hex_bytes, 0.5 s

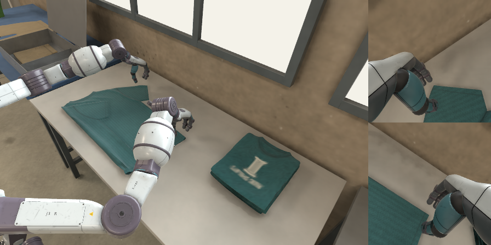R 2 841 857, 0 100 -1, 71 0 70, 49, tips 21 23 153, 30 93 155, 6 93 155. L -254 821 1295, -1 100 -1, -71 -1 -71, 49, tips 21 -23 153, 30 -93 155, 6 -93 155. Base. Camera 1709, 2 68 74, 100 -3 0

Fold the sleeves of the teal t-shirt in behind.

8038059A880080080095D80080080080080080080080080080F7DCA238057F381D957800800800800800800800800800800800800
